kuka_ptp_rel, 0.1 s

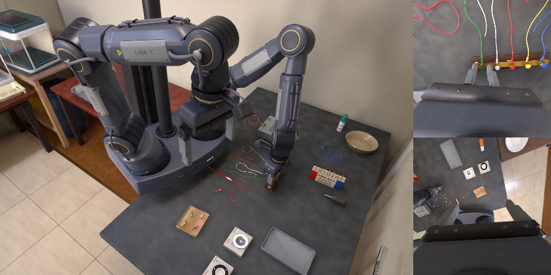R joints -37 15 -12 70 -15 103 22, 415 -150 486, 0 0 -100, 0 -100 0, 110. L joints 7 40 0 122 -54 25 -131, 374 224 42, 0 0 -100, -10 99 0, 22. Torso joints 584. Base. Camera 723 -421 882, -56 48 -67, 64 77 1

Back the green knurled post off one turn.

L: PTP_REL {A1 -0.04, A2 0.12, A3 -0.08, A4 -0.04, A5 -0.08, A6 -0.10, A7 0.09}
